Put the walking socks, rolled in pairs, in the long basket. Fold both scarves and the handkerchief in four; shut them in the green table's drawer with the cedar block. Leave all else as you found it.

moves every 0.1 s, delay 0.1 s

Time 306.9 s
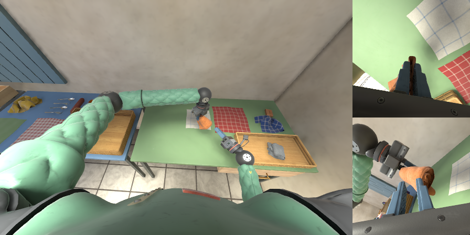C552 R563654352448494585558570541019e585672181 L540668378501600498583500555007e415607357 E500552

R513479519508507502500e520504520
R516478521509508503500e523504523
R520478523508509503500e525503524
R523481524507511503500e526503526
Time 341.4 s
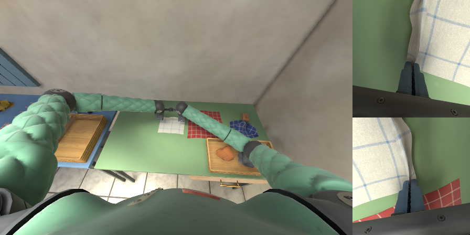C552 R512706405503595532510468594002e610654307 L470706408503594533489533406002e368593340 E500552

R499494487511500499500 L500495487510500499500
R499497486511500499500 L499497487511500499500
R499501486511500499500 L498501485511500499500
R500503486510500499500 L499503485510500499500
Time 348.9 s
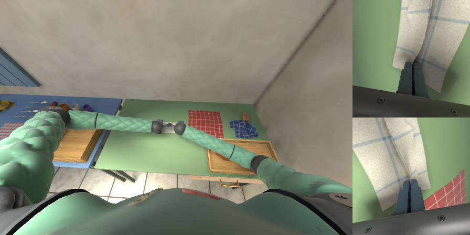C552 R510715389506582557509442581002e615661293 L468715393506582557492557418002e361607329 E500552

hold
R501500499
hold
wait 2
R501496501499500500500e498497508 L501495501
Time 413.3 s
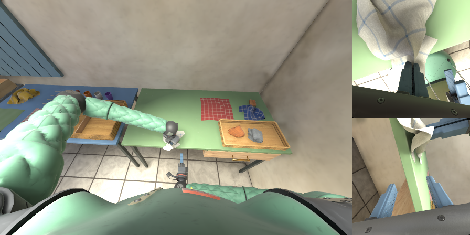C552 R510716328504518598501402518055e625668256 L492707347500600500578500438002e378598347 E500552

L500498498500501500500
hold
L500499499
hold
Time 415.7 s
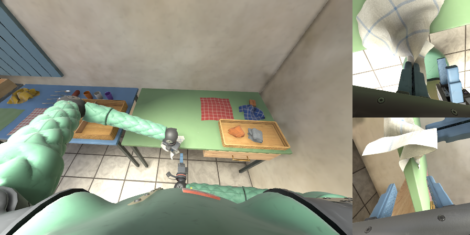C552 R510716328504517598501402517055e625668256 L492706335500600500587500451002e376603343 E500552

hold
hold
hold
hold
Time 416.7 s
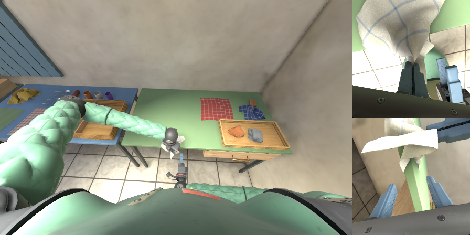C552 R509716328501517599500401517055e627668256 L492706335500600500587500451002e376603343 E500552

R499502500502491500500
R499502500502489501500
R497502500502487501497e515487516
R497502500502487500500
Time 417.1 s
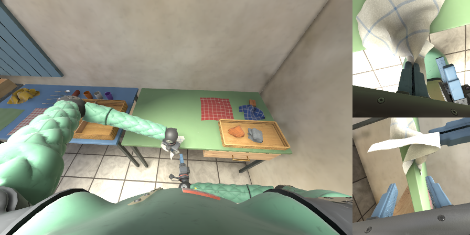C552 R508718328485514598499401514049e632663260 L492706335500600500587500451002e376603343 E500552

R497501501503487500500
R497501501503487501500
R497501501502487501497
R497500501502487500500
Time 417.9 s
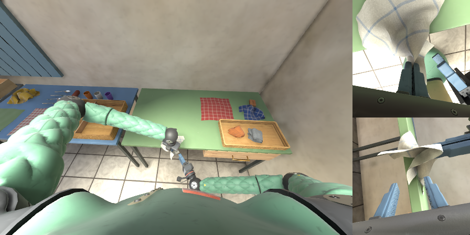C552 R506719330451507587497400506042e641653272 L492707335500600500587500451002e376603343 E500552

R493499511
R490498514
R489499515
R491499512
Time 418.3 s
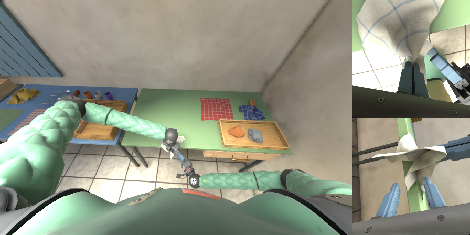C552 R502719336450507586497400506042e639654275 L492707335500600500587500451002e376603343 E500552

R494498509500500500497
R497499505
hold
hold
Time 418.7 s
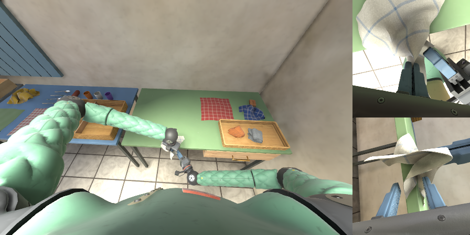C552 R501719338450507586497400506039e637655276 L492707335500600500587500451002e376603343 E500552

hold
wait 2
R500499499500499499487
R500498499500499499474
R499498499
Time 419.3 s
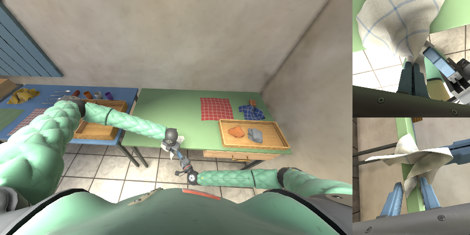C552 R501719338449507586496400506013e638654276 L492707335500600500587500451002e376603343 E500552

R499499499
hold
R500499499500500500487
hold
hold
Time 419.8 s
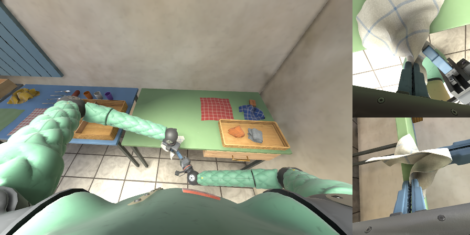C552 R501719338449507586496400506002e638654276 L492707335500600500587500451002e376603343 E500552

hold
hold
R499499500
hold
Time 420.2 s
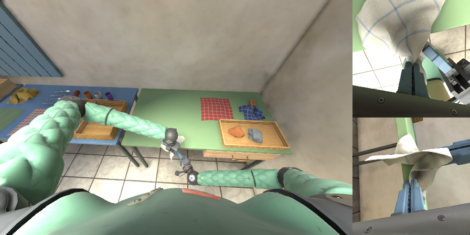C552 R501719338449507586496400506002e638654276 L492707335500600500587500451002e376603343 E500552

hold
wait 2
R500496499 L499496499
R500492500 L499493500
R500489501e502496506 L500490501
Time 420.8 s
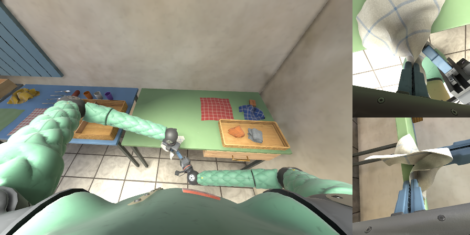C552 R501718338449508586496400506002e638654276 L492706335500600500587500451002e376603343 E500552

R499488502e502496507 L500488502
R499489504e501497506 L499489503
R499490506 L499491505
R499493507 L499494507
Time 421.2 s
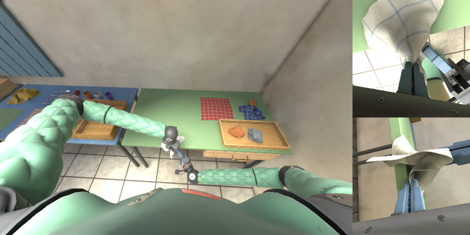C552 R501714340449508586496400506002e639652278 L492702337500600500587500451002e375600344 E500552

R499495509 L499495509
R500497511 L500496510
R500498511 L500497511
R499498508 L500498509
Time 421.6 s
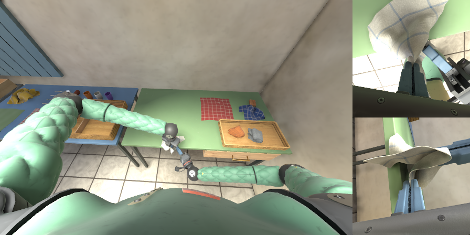C552 R501713345449507586496400506002e639652280 L492700341500600500587500451002e375599344 E500552

R499498506 L499498507500500500513
L499497503
R500499501 L500495500500500500528
L500494498
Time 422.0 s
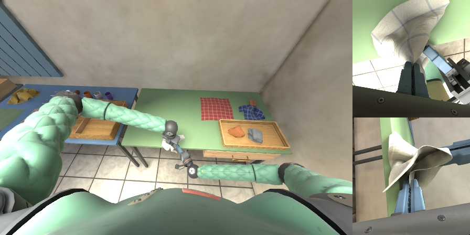C552 R500712347449508586496400506002e639652280 L492700344500600500587500451011e375598344 E500552

L500494499500500500515
L499495499
L499495499e500496502
Le501497502
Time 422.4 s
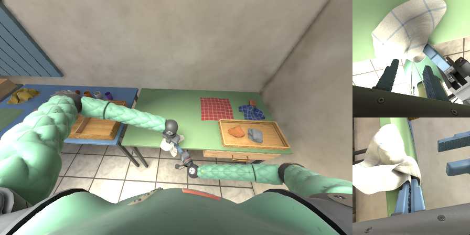C552 R500712347449507586496400506002e639652280 L492698344500600500587500451045e375596345 E500552

L500498499
hold
hold
hold
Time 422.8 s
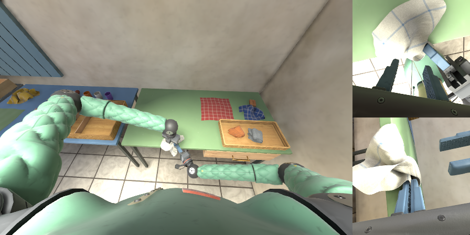C552 R500712347449507586496400506002e639652280 L492697344500600500587500451045e375596345 E500552

L496493499
L492485499501500500503
L489477499
L486474499500500500505e486482498
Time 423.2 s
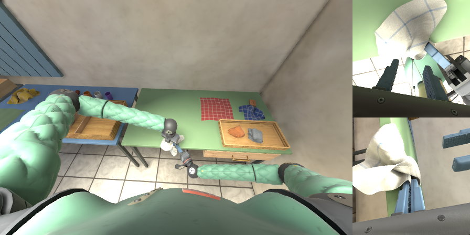C552 R500712347449507586496400506002e639652280 L490693343500600500587500450045e371593344 E500552

L484477499501501500500e484481497
L484484499502504500500
L484492499504508501500
L485497499506512501500
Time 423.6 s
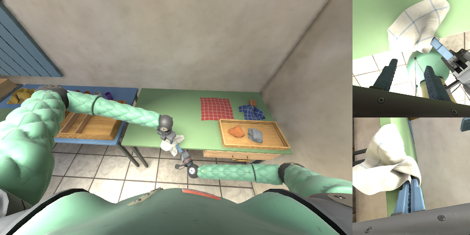C552 R501712347449507586496400506002e639652280 L483685344500600503585501447050e365586342 E500552

L485500499507514501500
L485501498507514502500
L486501497507514502500
L486501496507514502500e492491497
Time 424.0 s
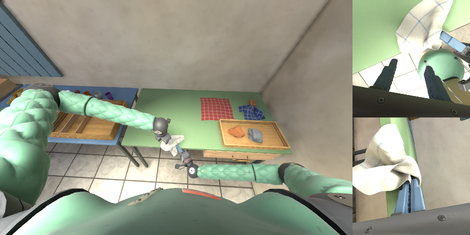C552 R501712347449507586496400506002e639652280 L477686343499599513572509432050e361584340 E500552

L486501496507514501500
L487501495507514501500
L487502494507514502500
L488502494508514502500
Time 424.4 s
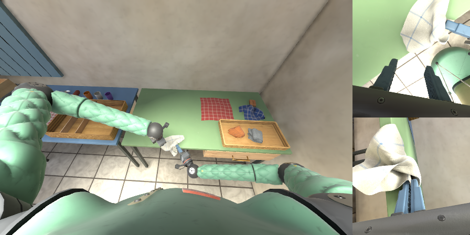C552 R501713347449508586496400506002e639652280 L471687342501597523556518419050e356581337 E500552

L489502494508514502500
L489503493507514502500
L490503493507514501500e487502488
L491504492507514501500e484509483
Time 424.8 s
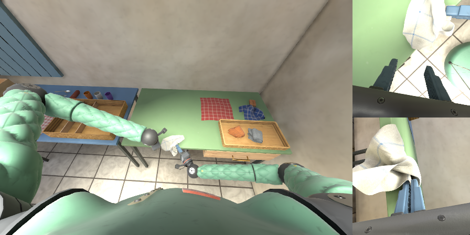C552 R501713347449508586496400506002e639652281 L466688340505594533538529412050e351581333 E500552

L492504492507514502500e485509484
L493503492507514502500e486510483
L495503492507514501500e486512480
L496504491508514501500e487510482
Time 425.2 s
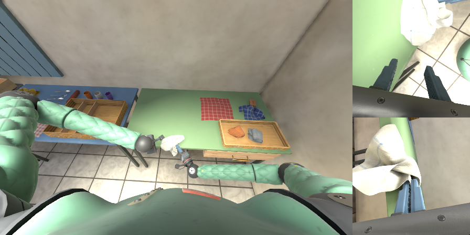C552 R501712347449508586496400506002e640652281 L463690337510591541518539410050e344586325 E500552

L497504491508513501500e489510483
L499505492508513502500e489515481
L499506492511510501500e492518482
L500506492514507500500e496518486
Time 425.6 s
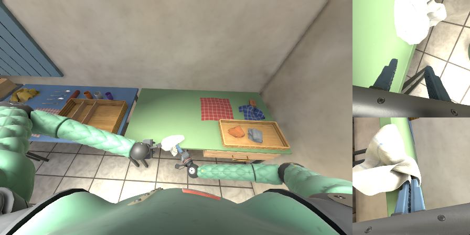C552 R501712347449508586496400506002e640652281 L462692334517586549499550413050e340592317 E500552

L501508491515505500500e496524482
L500510490515505501500e495530474
L499512489515505501500
L500513487515505500500
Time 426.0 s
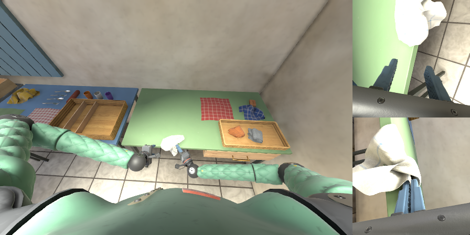C552 R501712347449508586496400506002e640652281 L462697330521574564492567426050e338603308 E500552

L501513487516505500500
L502514487515505500500e501525481
L502514487514505500500e499525476
L501512487512504500500e500520481
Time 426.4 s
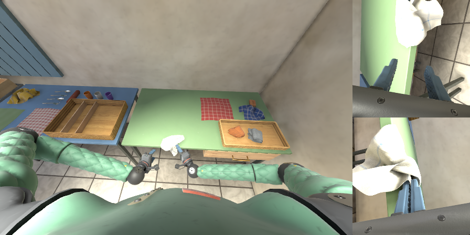C552 R501712348449508586496400506002e640652281 L462703325527558577487581443050e338614299 E500552

L500509490510503500500e503514490
L501506493507502500500
L501503496504502500500
hold
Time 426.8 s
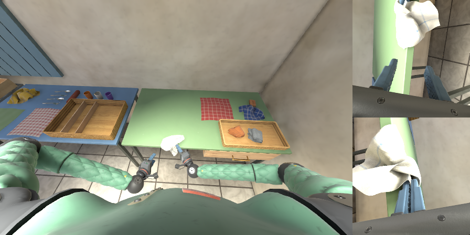C552 R501712348449508586496400506002e640652281 L462707322530547583485588455050e339618296 E500552

hold
L501499499
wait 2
L501499499
L502499499
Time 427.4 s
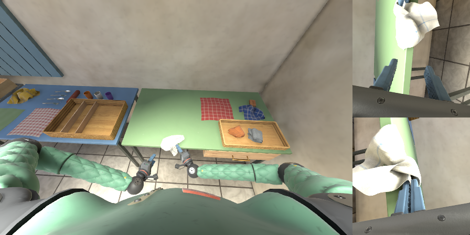C552 R501712348449508586496400506002e640652281 L462707322531547583485588456050e339618296 E500552

hold
hold
hold
R501497499499500499500
R501494500497500498500
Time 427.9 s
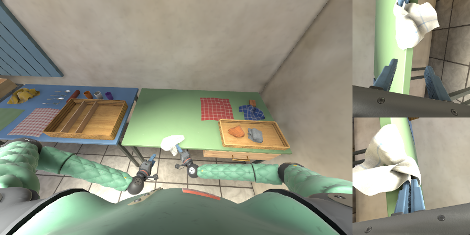C552 R501712348449508586496400506002e640651281 L462707322531547583485588456050e339619296 E500552

R502492501495500497500
R502491502493500497500
R504491502491501496500
R504491502491501495500e507488512
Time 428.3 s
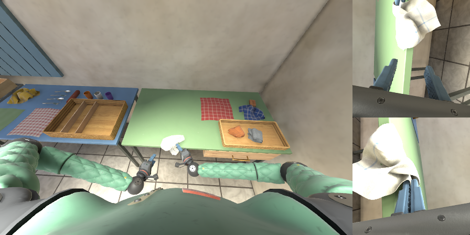C552 R501709349450517585491401515002e643649282 L462707322531547583485588456050e339619296 E500552

R504491503491500494500e507487515
R503492504491500495500e506488514
R504494504490501495500
R505495504491503496500
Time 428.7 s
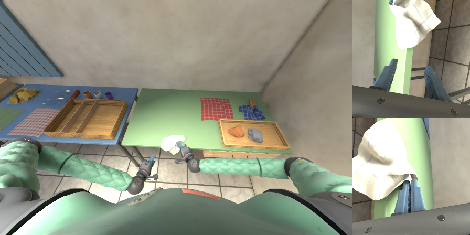C552 R503706350452533582484405528002e645644288 L462707322531547583485588456050e339619296 E500552

R506496505492505496500
R506496506493507497500
R506497507493508497500
R506497507493508497500
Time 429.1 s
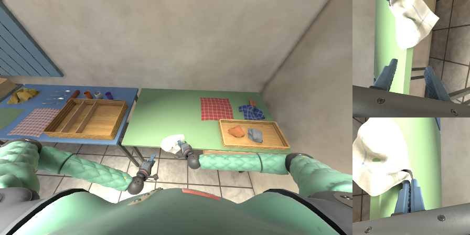C552 R505705353461544581482410541002e645642291 L462707322531547583485588456050e339619296 E500552

R506497508493508498500
R506497509493509498500
R506498509493509497500
R506498509493508497500
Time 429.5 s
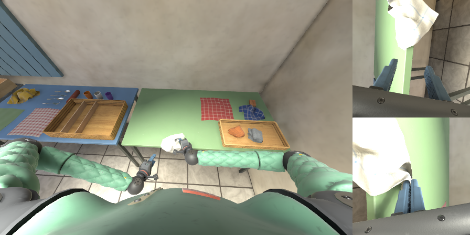C552 R507705356471553580484415550002e643643293 L462707322531547583485588456050e339619296 E500552

R507499510493508497500
R508499510494508498500e492499512
R508500510493508498500
R507500510493508498500
